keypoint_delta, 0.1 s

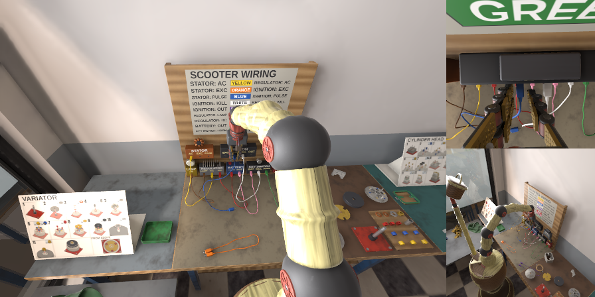R 64 626 671, 0 98 19, 100 -1 7, 23. Base. Camera 863, 0 65 76, 100 0 0

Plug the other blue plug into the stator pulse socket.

R501483481500500501501500500
